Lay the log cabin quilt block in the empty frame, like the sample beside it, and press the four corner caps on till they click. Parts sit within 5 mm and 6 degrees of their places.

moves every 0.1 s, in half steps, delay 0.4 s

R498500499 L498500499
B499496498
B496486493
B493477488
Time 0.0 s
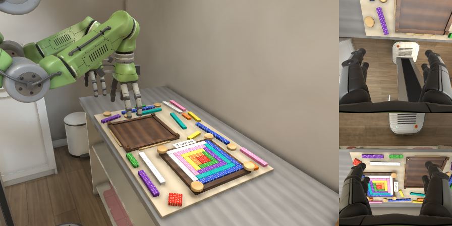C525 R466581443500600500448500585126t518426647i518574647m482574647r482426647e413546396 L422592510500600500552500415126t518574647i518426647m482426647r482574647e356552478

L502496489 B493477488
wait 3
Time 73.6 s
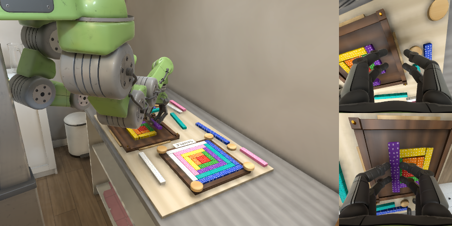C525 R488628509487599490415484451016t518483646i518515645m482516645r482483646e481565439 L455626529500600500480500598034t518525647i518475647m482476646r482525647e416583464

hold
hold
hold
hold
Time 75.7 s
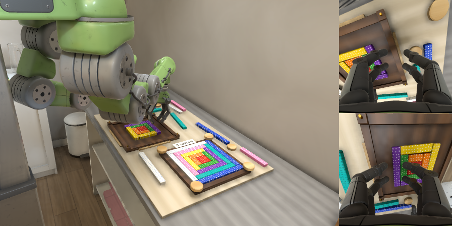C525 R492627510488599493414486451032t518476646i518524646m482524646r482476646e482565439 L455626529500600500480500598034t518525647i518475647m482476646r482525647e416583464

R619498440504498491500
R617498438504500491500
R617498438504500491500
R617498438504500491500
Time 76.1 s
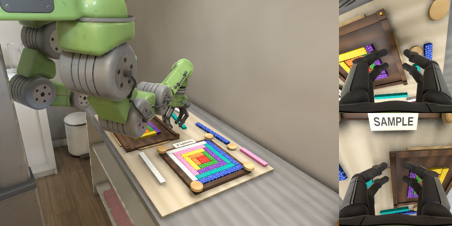C525 R514627499492600496413491451033t518475646i518524646m482524646r482475646e489569431 L455626529500600500480500598034t518525647i518475647m482476646r482525647e416583464

R617500438504498491500
R619498440506498492500
R619498440506498492500
R616498440504500491500
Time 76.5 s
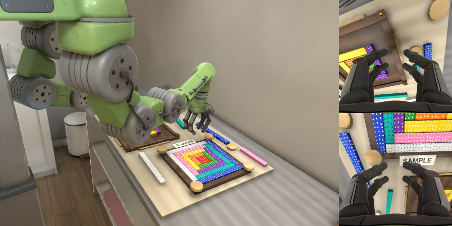C525 R539627487498600499413498450033t518475646i518524646m482524646r482475646e498571423 L455626529500600500480500598034t518525647i518475647m482476646r482525647e416583464

R616500440504500491500
R615500442504498491500
R610504443504498491500
R589518453503500492500
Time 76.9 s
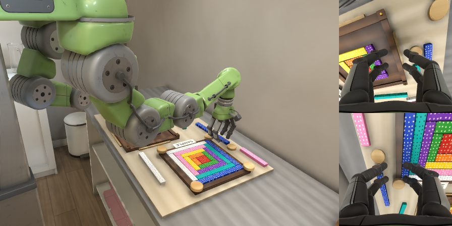C525 R564627475503600503414504449033t518475646i518524646m482524646r482475646e508571417 L455626529500600500480500598034t518525647i518475647m482476646r482525647e416583464

R561534466503500495500
R531540482
R509534494
R500520500
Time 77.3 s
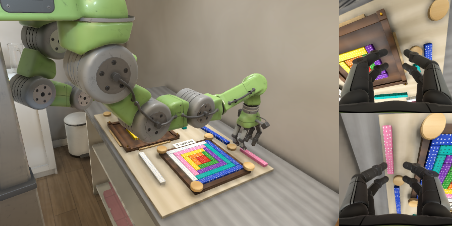C525 R584627465508600505415510449033t518475646i518524646m482524646r482475646e519568413 L455626529500600500480500598034t518525647i518475647m482476646r482525647e416583464

hold
hold
R497498498
R497500498t500502500i500498500m500498500r500502500
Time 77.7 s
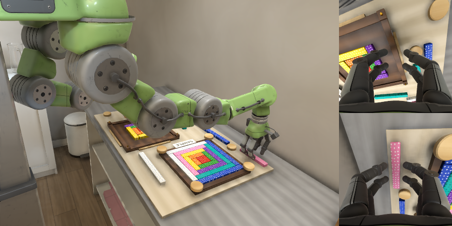C525 R593635460510599506415511449033t518475646i518524646m482524646r482475646e524568411 L455626529500600500480500598034t518525647i518475647m482476646r482525647e416583464

R497510498t500507500i500493500m500493500r500508500
R496520499501502498500t500500501i500499500m500499500r500501500
R497516501t500504499i500493498m500493498r500507498
Rt500503500i500497500m500497500r500503500
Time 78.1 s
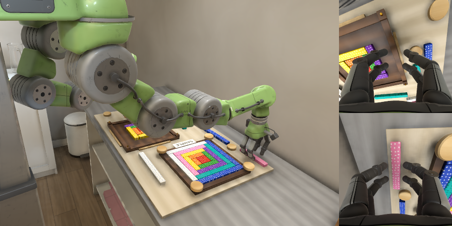C525 R593636461510599506415512449033t518475646i518524646m482524646r482475646e524568411 L455626529500600500480500598034t518525647i518475647m482476646r482525647e416583464

R498500499t500504500i500497501m500497501
Rt500503500i500498501m500498501r500499501
Rt500501500i500499500m500499500r500501500
R498496496t500504499i500494498m500493498r500507498
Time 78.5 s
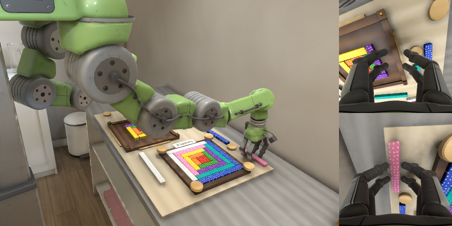C525 R593639461511599507415513449023t518479646i518519645m482519645r482481645e524569411 L455626529500600500480500598034t518525647i518475647m482476646r482525647e416583464

R498480496t500509497i500488495m500488495r500513495
R496460499500498500500t500511496i500485494m500485494r500515494
R481448504500492500500
R460450507499484502500t500509496
R424468514499470502500
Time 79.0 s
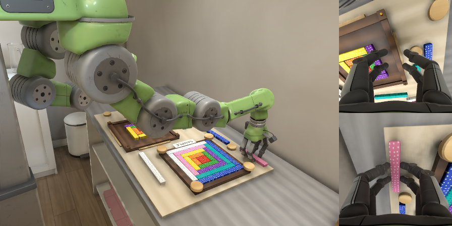C525 R593638461511599507415513449018t518482646i518517646m482517646r482483646e524569411 L455626529500600500480500598034t518525647i518475647m482476646r482525647e416583464

R393486525501456503500e438526493 Le501502503
R370500529499446504500
R362498531502442504500
R359502529502442504500
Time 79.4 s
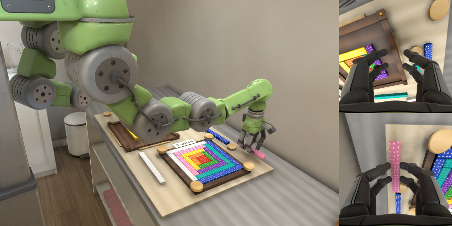C525 R589630462510599507418513445017t518483646i518516646m482516646r482483645e521569410 L455626529500600500480500598034t518525647i518475647m482476646r482525647e416583464

R359500532502442504500
R361500533502440504500
R359500532505440503500
R360500530506442502500
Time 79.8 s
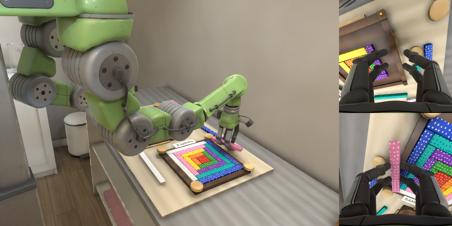C525 R562628468505599511445512418017t518483646i518516646m482516646r482483645e506576408 L455626529500600500480500598034t518525647i518475647m482476646r482525647e416583464

R359500532506442502500
R361500533509442501500
R362500531509442501500
R363500530510444499500
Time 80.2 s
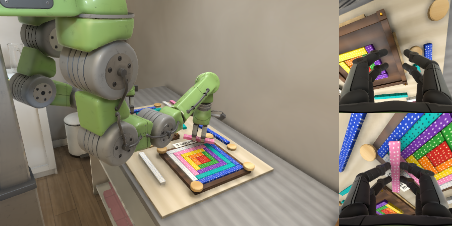C525 R534628475499599515482514403017t518483646i518516646m482516646r482483645e492581404 L455626529500600500480500598034t518525647i518475647m482476646r482525647e416583465

R371502528510446499500
R396508523509456501500
R424516517507468500500
R458518509504484501500
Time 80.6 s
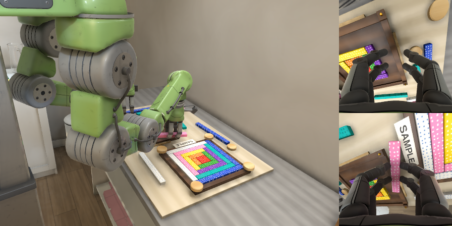C525 R506628482493598518522519404017t518483646i518516646m482516646r482483645e481584401 L455626529500600500480500598034t518525647i518475647m482476646r482525647e417583465

R483516501502494501500
hold
hold
hold
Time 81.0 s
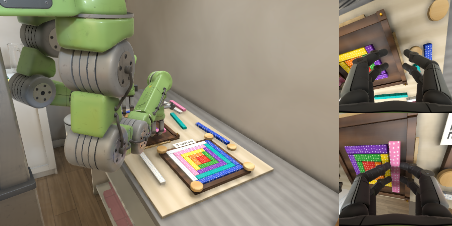C525 R486631487489597521548524415017t518483646i518516646m482516646r482483645e475586401 L455626529500600500480500598034t518525647i518475647m482476646r482525647e417583465

R501506498e503514502
R500514500501500503500e502516504
R500514500e502510504
R499506502e501500503
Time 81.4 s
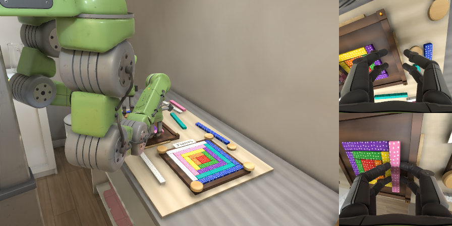C525 R485632487488597521549524416017t518483646i518516646m482516646r482483645e474587400 L455626529500600500480500598034t518525647i518475647m482476646r482525647e417583465

R496504502e499498504
R496500502
Rr500513496
hold
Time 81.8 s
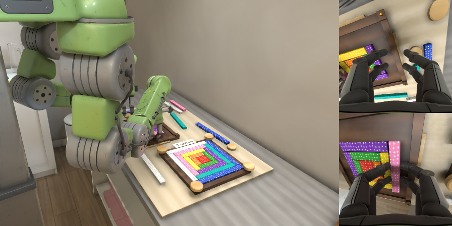C525 R485635487487597521548525416017t518483646i518516646m482516646r482483645e474589401 L455626529500600500480500598034t518525647i518475647m482476646r482525647e417584465

hold
R498498499501498498500t500505498i500493497m500493497r500506498
Rt500501500i500499500m500499500r500500499
Rt500499500i500501500m500501500r500499500
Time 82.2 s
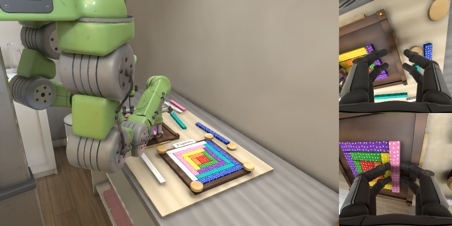C525 R485635488487597521548525416017t518483646i518516646m482516646r482484645e474589401 L455626529500600500480500598034t518525647i518475647m482476646r482525647e417584465

Rt500498500i500501500m500502500r500499500
Rt500498500i500502500m500502500r500498500
R499496497498502499500t500497500i500503500m500502500r500497500
R499484497492502494500t500492500i500509500m500509500r500491500
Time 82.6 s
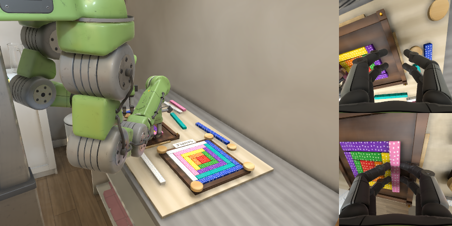C525 R485635488488597521549525416018t518482646i518517646m482517646r482482646e474589401 L455626529500600500480500598034t518525647i518475647m482476646r482525647e417584465

R498472499483500489500t500492500i500509500m500509500
R497462501477498487500t500494500
R497462501476500486500i500504501m500504501r500497501
R497466501479500488500r500498501
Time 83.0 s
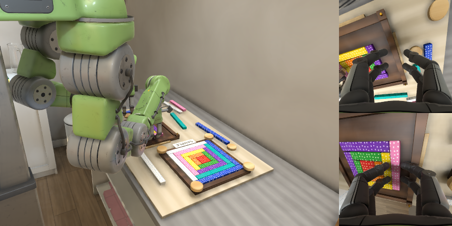C525 R485635488488597520549523416025t518479646i518520646m482520646r482480646e474589401 L455626529500600500480500598034t518525647i518475647m482476646r482525647e417584465

R498474499485500490500
R499486497t500499501
hold
R499498497
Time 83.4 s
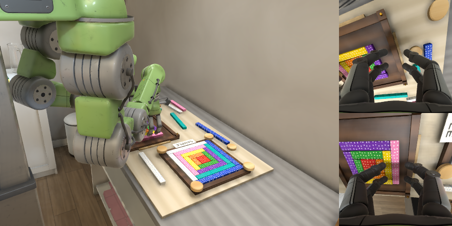C525 R484628488497600505550506414040t518472646i518528646m482528647r482472646e474581409 L455626529500600500480500598034t518525647i518475647m482476646r482525647e417584465

R499498497500500500500
hold
B500505497
B499513491
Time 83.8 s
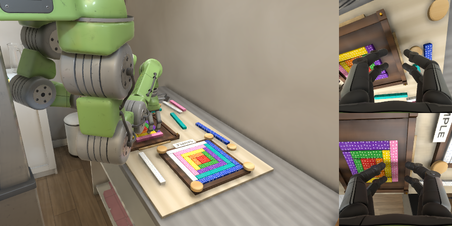C525 R484625488500600500550500414042t518471647i518529647m482529647r482471647e473577413 L455626529500600500480500598034t518525647i518475647m482476646r482525647e417584465

B499524484
B499533477
B500542472
B499549467
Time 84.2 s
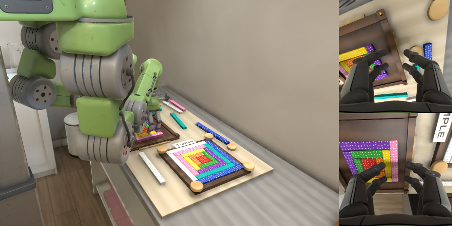C525 R485625488500600500550500413042t518471647i518529647m482529647r482471647e473577413 L455626529500600500481500598034t518525647i518475647m482476646r482525647e416584465

B499555463
B499559460
B500562459
B500562459
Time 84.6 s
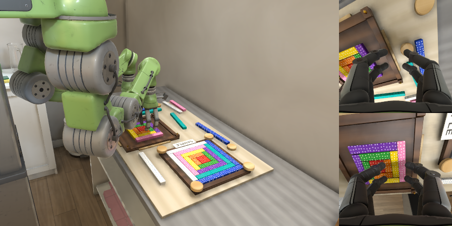C525 R482625495500600500544500410042t518471647i518529647m482529647r482471647e466577420 L455626538500600500487500599034t518525647i518475647m482476646r482525647e413584475

B500562458
B500559460
B499554463
B499547468
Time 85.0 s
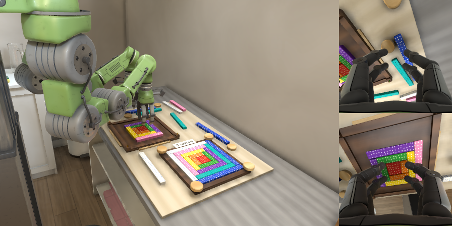C525 R478625505500600500535500406042t518471647i518529647m482529647r482471647e454577433 L456626551500600500497500600034t518525647i518475647m482476646r482525647e407584494

B499540472
B500533478
B500524484
B500513491
